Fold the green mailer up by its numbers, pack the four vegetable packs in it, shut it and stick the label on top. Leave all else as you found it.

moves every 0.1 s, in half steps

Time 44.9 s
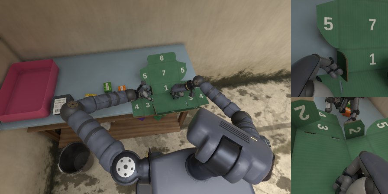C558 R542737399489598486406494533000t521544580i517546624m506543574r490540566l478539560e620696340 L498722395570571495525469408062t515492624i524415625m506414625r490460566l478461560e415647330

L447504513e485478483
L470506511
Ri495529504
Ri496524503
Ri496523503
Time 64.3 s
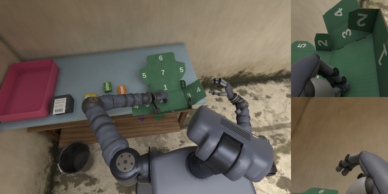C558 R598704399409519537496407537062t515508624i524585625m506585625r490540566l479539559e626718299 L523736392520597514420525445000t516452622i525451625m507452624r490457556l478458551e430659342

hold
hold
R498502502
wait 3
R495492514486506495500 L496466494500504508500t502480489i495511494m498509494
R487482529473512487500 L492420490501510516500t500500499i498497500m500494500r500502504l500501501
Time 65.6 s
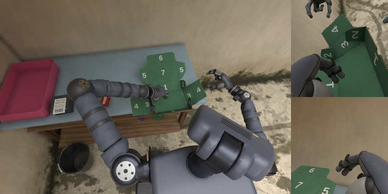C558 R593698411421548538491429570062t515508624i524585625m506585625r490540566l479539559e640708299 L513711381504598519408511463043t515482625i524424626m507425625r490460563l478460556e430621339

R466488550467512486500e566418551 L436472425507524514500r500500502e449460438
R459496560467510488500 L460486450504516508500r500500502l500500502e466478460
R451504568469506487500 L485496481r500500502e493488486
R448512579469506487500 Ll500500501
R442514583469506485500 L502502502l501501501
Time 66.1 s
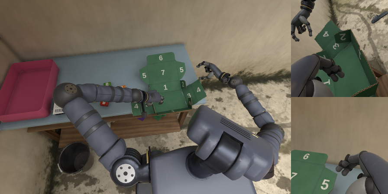C558 R580700428429566526489453588062t515508624i524585625m506585625r490540566l479539559e648689319 L505708373501598522404507472047t515484624i524422626m506422625r490460566l478460559e423616330

R438512583469504485500
R434512581469504485500
R434514583469504487500
R436514583469504487500
R442514577471502487500
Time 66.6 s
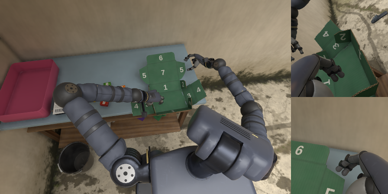C558 R565703447437577509487478597062t515508624i524585625m506585625r490540566l479539559e627680345 L505708373501598522404507472047t515484624i524422626m506422625r490460566l479461559e423616330

R447510569475502487500
R458508550482502491500
R477502525492502494500
R494500506
hold
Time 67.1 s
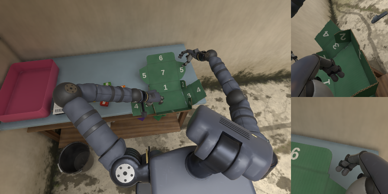C558 R557705458442582499487492599062t515508624i524585625m506585625r490540566l479539559e608671357 L505708373501598522404507472047t515484624i524422626m506422625r490460566l479461559e423616330

hold
hold
hold
L498500500
R500498498 L498500500
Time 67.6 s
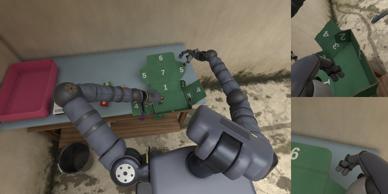C558 R557705458442582500487492599062t515508624i524585625m506585625r490540566l479539559e608671357 L505708373501598522404507472047t515484624i524422626m506422625r490460566l479461559e423616330

hold
hold
hold
R500514500 L500516502500498500500t500495500i500506500m500505500
R500526500 L498532506500496500500e474566505
R498532500 L496540508500494500500t500495500i500506500m500505500e470580503
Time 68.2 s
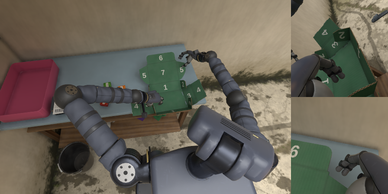C558 R557708458442582500488492599062t515508624i524585625m506585625r490540566l479539559e608672357 L505712373500598522405507471040t515481625i524427626m506426625r490460566l479461559e421622331

R498532500 L494540508500494500500t500495500i500507500m500505500e478572503
R498532500 L496540508502494500500t500496500i500507500m500505500
R500528500 L498536508502494500500t500496500i500507500m500505500
R500518500 L500522504t500495500i500507500m500505500
Lt500495500i500507500m500505500
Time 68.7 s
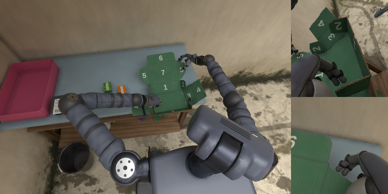C558 R557715458442582500488492599062t515508624i524585625m506585625r490540566l479539559e605675356 L504721376499598522406507466025t515475625i524436626m506433625r490460566l479461559e417636332

Lt500495500i500507500m500505500
Lt500495500i500507499m500505500
Lt500495500i500507499m500505500
L500500500t500495500i500507500m500505500
Lt500495500m500505500
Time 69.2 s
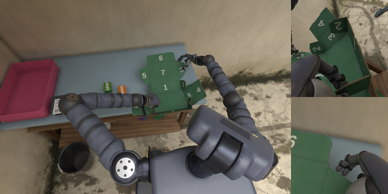C558 R557715458442582500488492599062t515508624i524585625m506585625r490540566l479539559e605675356 L504721376499598522406507466010t515468625i524446625m506440625r490460566l479461559e417636332

Lt500495500m500505500
Lt500494500m500505500
Lt500499500m500505500
Lt500493498i498506498m500503499
Lt502481492i496512495m499507495r500499498l500500498
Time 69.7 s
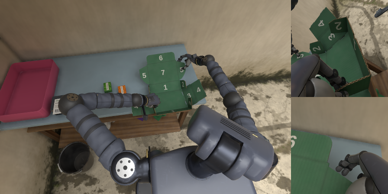C558 R557715458442582500488492599062t515508624i524585625m506585625r490540566l479539559e605675356 L504721376499598522406507466001t515464625i524449626m506447626r490460566l479461559e417636332

Lt504469485i494517492m499511492r500500497
Lt505467484i494518492m499513492l501500497
R502500500 Li494518491r500500497
L502500498i492517492r500500497l501499498
Lt506467484l500500498
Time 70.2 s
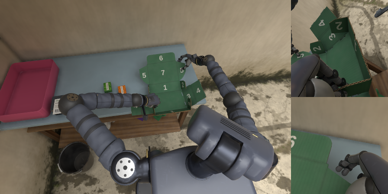C558 R557715458442582500488492599062t515508624i524585625m506585625r490540566l479539559e605675356 L504721375499598522406507466000t513462624i524452625m502449624r491460562l480461556e417636332

Lr500500497l500500498
hold
Lt506467483r499500497l500499498
L500504504496504500500
L501508514490506498500e531464523
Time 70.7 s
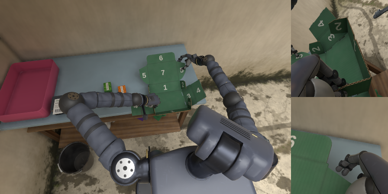C558 R557715458442582500488492599062t515508624i524585625m506585625r490540566l479539559e605675356 L504721376500598521406507467000t513462624i524452625m502449624r490460558l479460553e418635333

L497510528490506498500r500499499l500499498e527480521
L496514534490506496500e500530506
R500500500 L495516530488508497500i493517491e486558499
L493518524486510495500m503513492r500499499l500499499e494554502
L497522522488510495500
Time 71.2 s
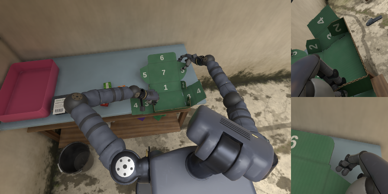C558 R557715457442582500488491599062t515508624i524585625m506585625r490540566l479539559e605675356 L504724383505600508404507473000t515462624i525451625m506448624r490459557l478458551e420640335

L499526520492508492500
R504496494502500500500 L499528514495506488500t504468484i493519491m497511494r500498499
R503488478504500500500 L494530506501504480500
R506476462510500502500 L492526500503502482500
R510458447520500503500 Lt507469484m501514491
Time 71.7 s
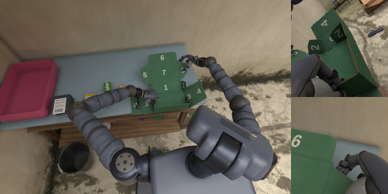C558 R558711452442581505488486598062t515508624i524585625m506585625r490540566l479539559e614679352 L504728386518598506405519476000t512461624i523451625m502447625r490457556l478458550e418654333

R513448437524500503500e600518445
R513448433522500503500e590508448
R509454430516498503500e576504448 Lm498513493
R507458426510498504500e566502451
R509464428506498502500
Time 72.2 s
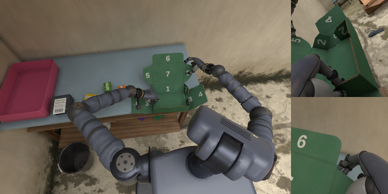C558 R561699434440578518489469595062t515508624i524586625m506585625r490540566l479539559e637681338 L504728386518598506405519476000t513461623i523451625m509448625r490457556l478458550e417655332

R511472429 Lt508469485
R509478438
R506486450
R504492460 Lt509469485m496514492
R506496464
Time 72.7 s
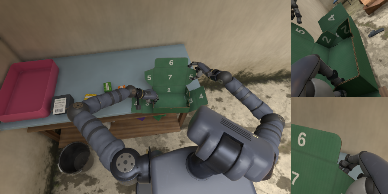C558 R564694420440578518488469594062t515508624i524586625m506585625r490540566l479539559e647681329 L504728386518598506405519476000t513461623i523452625m508447625r490457556l478458550e417655332

R506498464 L496514498496502498500
R506498464 L494514500490504494500t510469485m498515491
R503498472 L494514502482504491500
R499498488 L492514504473506485500
Ri499499500 L492516504469508483500
